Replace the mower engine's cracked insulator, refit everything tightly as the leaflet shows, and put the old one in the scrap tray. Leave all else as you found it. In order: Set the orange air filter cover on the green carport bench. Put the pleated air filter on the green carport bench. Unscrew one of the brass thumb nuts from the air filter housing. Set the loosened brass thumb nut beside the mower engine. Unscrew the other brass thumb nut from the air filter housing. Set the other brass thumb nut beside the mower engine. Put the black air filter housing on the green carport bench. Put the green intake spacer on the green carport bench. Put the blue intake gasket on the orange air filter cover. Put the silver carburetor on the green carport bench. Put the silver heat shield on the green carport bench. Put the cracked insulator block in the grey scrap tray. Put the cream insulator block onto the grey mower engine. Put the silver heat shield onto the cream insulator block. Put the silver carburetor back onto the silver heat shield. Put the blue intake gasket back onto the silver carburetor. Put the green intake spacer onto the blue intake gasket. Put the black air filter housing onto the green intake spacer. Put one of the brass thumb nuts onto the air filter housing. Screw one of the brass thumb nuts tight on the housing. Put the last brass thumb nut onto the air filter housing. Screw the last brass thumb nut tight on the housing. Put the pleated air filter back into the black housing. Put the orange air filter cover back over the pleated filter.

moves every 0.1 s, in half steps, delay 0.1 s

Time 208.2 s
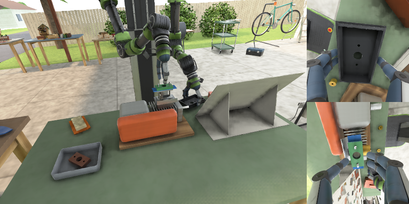C531 R509568420499600501483499599040t500471645i512528646m488528646e459548498 L556622458500600500552500415089t500553645i512447647m488447647e540559559

R424492598498542499500t500503501i500496501m500496501 L489370495
R420520605500544500500t500504500i500496500m500496500 L484360489502504501500
R419546602500544500500t500506499i500495499m500496499 L477358484502506501500
R426572592500540500500t500502500i500498500m500498500 L470360477
R436594582500536500500t500504499i500496499m500496499 L463364469500508500500
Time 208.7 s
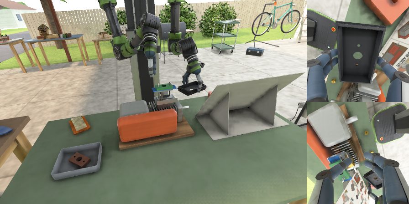C531 R495570439500600501511499599026t500478645i512521646m488522646e449555511 L554597456500600500550500413089t500553645i512447647m488447647e540559557

R449612567500530500500t500499501i500501501m500500501 L451370461500510500500
R459624552500524500500i500501500 L441378452502514501500
R468632539499516502500 L428390442502516501500
R477636530500512500500 L419402434502518501500
R484636523500508500500 L411420425502520501500
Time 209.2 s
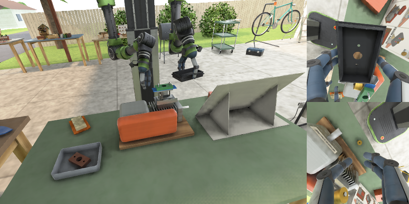C531 R486593450500600500528500596027t500478646i512521647m488522647e436559528 L543573447500600500543500410089t500553645i512447647m488447647e540558540

R489632516 L402436420502520501500
R493612510 L396454415500522500500
R495590507 L393468413500522500500
R498556503 L393484413500522500500
L397498416500522500500
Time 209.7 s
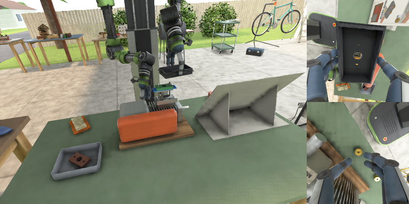C531 R484616452500600501531499595027t500478646i512522646m488522647e432559532 L523562430500600501529501404089t500553645i512447647m488447647e534553519

L421516435499518502500
L447530458499512502500
L472528481
hold
hold
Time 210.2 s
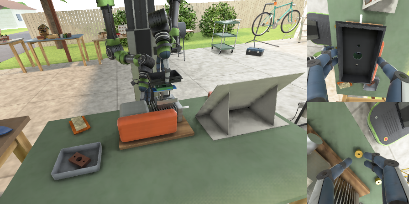C531 R484618452500600500531500595027t500478646i512522646m488522647e431559533 L510566419500600502520502402089t500553645i512447647m488447647e529548510

R500498503
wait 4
R502498501
hold
L502498501
hold
hold
L502500501
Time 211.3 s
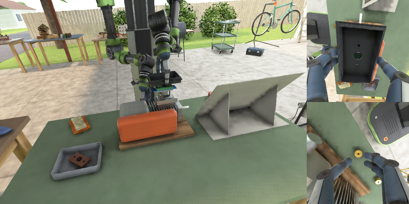C531 R484618452500600500531500595027t500478646i512522646m488522647e431559533 L510566419500600501520501402089t500553645i512447647m488447647e529548510

L502502501
L502504501498502499500
L500506503
L500508503
L500508503
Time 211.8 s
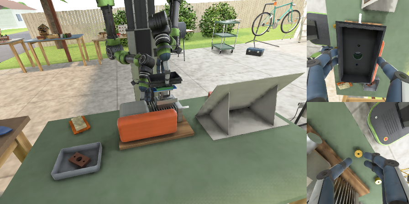C531 R484618452500600500531500595027t500478646i512522646m488522647e431559533 L511567419500600501519501402089t500553645i512447647m488447647e529549510

L500508503
L500508503
hold
hold
hold
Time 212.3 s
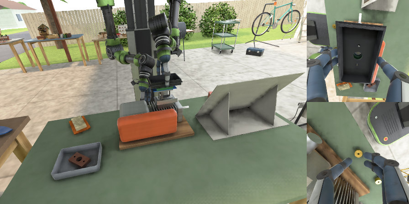C531 R484618452500600500531500595027t500478646i512522646m488522647e431559533 L511569419500600501519501402089t500553645i512447647m488447647e529549511

hold
R500516503 L500506503
R500532503 L500514503
R500544503 L500518503
R500542500 L499516502
R500538500
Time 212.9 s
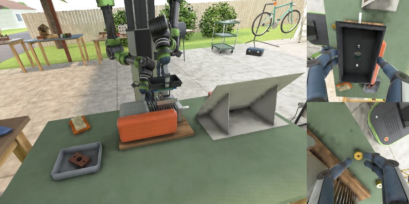C531 R484623452500600500531499595027t500478646i512522646m488522647e432559532 L511571419500600501519501402089t500553645i512447647m488447647e529549512

R499532502
R500522503
hold
hold
hold
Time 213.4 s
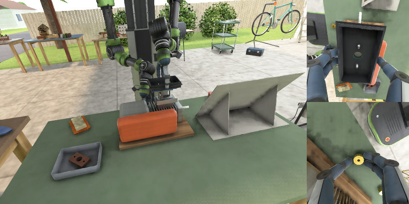C531 R485628452500600500531500595027t500478646i512522646m488522647e432559532 L511572419500600501519501402089t500553645i512447647m488447647e529550512

hold
Rt500505500i500496500m500495500 Lt500486500i500511500m500512500
Ri500495500m500494500 L502498501t500495500i500504500m500504500
Rt500506500m500494500 L502496501t500501500i500499500m500499500
Rt500506500i500495500m500494500 L502494501t500502500i500498500m500498500
Rt500501500i500500499m500497500 L500490503t500503500i500497500m500497500
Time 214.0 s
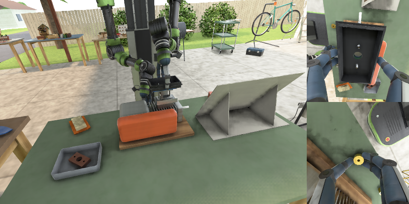C531 R485628452500600500531500595018t500482646i512518647m488517647e432559532 L511572419500600501519501402092t500554645i512446647m488446646e529550512

Rt500505498i500496499m500496498 L500484503t500504500i500496500m500496500
Rt500510495i500492497m500492496 L500478503t500507500i500494500m500494500
Rt500514494i500489497m500490496 L500472503t500505500i500497500m500496500
L499472502m500498500
Ri500489496 L499476502
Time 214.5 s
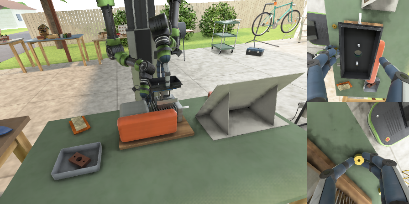C531 R485628452500600500531500595015t500484645i512518647m488515646e432559532 L511569419500600501519501402104t500561645i512440647m488440647e529549511

Rm500490496 L499484502
L500490503
hold
hold
hold
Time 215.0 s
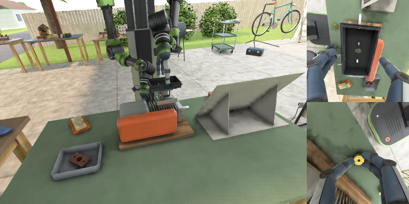C531 R485628452500600500531500595015t500484645i512517646m488515646e432559532 L511566419500600501519501402104t500561645i512440647m488440647e529549510

L509478511500496500500t500494501i500504500m500504500
R499496502 L522460525500490500500t500487501i500512500m500512500
R499486502 L546452549500482500500t500487500m500512500
R499472502 L569460572500474500500t500489500i500512500m500512500
R502444501 L586478589500468500500t500489500i500512500m500512500
R503414500 L594494600500464500500t500488500i500512500m500512500
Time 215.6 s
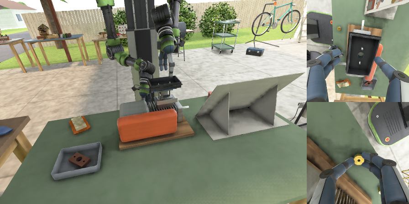C531 R484627452500600500531499595015t500484645i512517646m488515646e432559532 L516560425500600500527500404079t500548646i512452647m488452647e530550512

R504388498 L596514604500462500500t500488500i500512500m500512500
R503370495500498500500 L596528601500462500500t500488500i500512500m500512500
R506360492500496500500 L591550597501464498500t500488500i500512500m500512500
R506358487500494500500 L584566590501466498500t500489500i500512500m500512500
R510358482502492501500 L574586579501472498500t500497499i500503499m500502499
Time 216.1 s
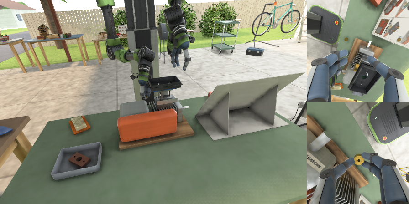C531 R485606451501600500530500595015t500484645i512517646m488515646e432559532 L535563444499600500550500413044t500530646i512470647m488470647e537556529

R513360478502490501500 L564602569501476498500t500492498i500506499m500506499
R518360467502486501500 L550618554501480498500t500499500i500501500m500501500
R524366458500480500500 L538628544500484500500t500494499i500505500m500505500
R531374441500474500500 L525630530t500500501i500501501m500502501
R538386429500468500500 L517628521498494499500t500497500i500502500m500502500
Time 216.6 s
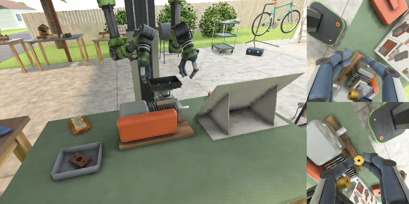C531 R488578446501600500523499597015t500484645i512517646m488515646e440558522 L547583456500600500564501423028t500522645i512477646m488477646e541559550

R547408411502462501500 L510610514498496499500t500502501i500500501
R554434401502458501500 L504588508i500500499
R558462392500454500500 L501556506i500499500
R558486396500456500500 Li500500499
R544512419500464497500 Li500500501
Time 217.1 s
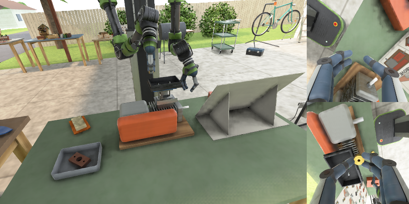C531 R498561429499600502497498600015t500484645i512517646m488515646e454552503 L550604459500600500566500425027t500522646i512479646m488479646e541559558

R531528446500476497500 L498500503500500500500i500500501
R515528471 Li500500501
R505518489498494499500 Li500500499
L499498502i500500499
hold
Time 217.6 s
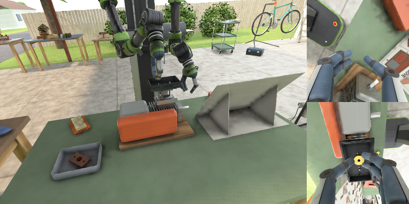C531 R504564417500600502480498598015t500484645i512517646m488515646e457548496 L550606459500600500566500425027t500523646i512478647m488479646e541559559

hold
hold
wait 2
Rt500511496i500488495m500491497
L497500500
hold
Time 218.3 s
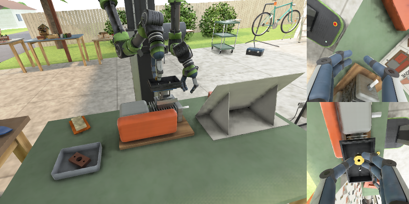C531 R504565417500600502480498598015t500484645i512517646m488515646e457548496 L550606459500600500566500425027t500523646i512478646m488479646e541559558

hold
hold
R499504502 L499498502
R500510503
R502514501
R503516502
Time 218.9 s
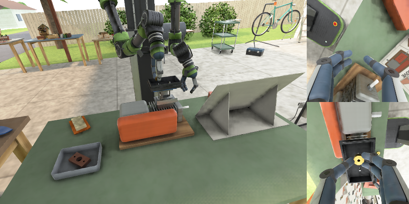C531 R504566417500600502480498598015t500484645i512517646m488515646e457548497 L550606459500600500566500425027t500523646i512478646m488479646e541559558

R502516501
R500514503
R499512502
R499508502
R499508502
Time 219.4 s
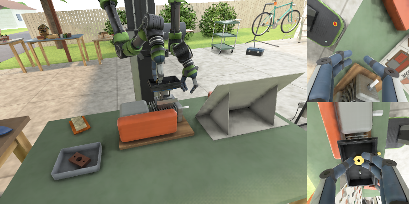C531 R505569417500600502480498598015t500484645i512517646m488515646e456549498 L550606459500600500566500425027t500523646i512478646m488479646e541559558

R499510502
hold
hold
hold
R496504502
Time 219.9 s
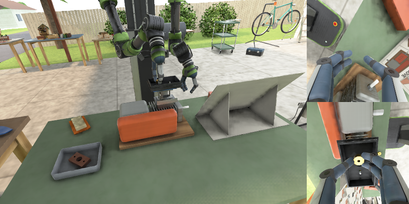C531 R505569417500600501480499598015t500484645i512517645m488515646e456549498 L550606459500600500566500425027t500523646i512478646m488479646e541559558

R493502503
R494502501
R496502499
R498502499
R500502500
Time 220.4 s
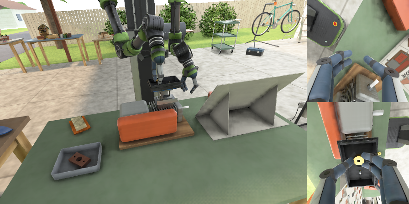C531 R505569417500600502480498598015t500484645i512517645m488515646e456549498 L550606459500600500566500425027t500523646i512478646m488479646e541559558

R502502501
R502502504
R501502506
R498502506
R495502507
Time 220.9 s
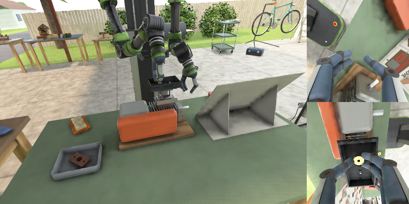C531 R505569417500600502480498598015t500484645i512517645m488515646e456549498 L550606459500600500566500425027t500523646i512478646m488479646e541559558

hold
R493502503
Ri500490497
R497500500
R500498500
